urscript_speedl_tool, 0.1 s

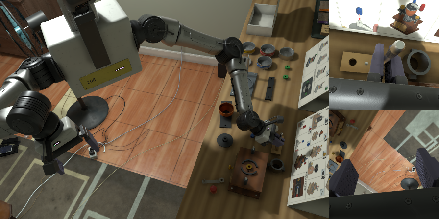R -311 615 361, 25 96 -9, -87 18 -45, 94. L 343 1121 656, 76 57 -32, -38 0 -92, 7. Camera 1202, -11 78 62, 99 14 0

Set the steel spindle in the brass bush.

speedl(in_tool([0.000, 0.000, 0.000, 0.00, 0.00, 0.00]), a=5) # right
rq_move(0) # right
speedl(in_tool([0.099, -0.001, -0.074, 0.00, 0.00, 0.00]), a=5) # left
rq_move(255) # left
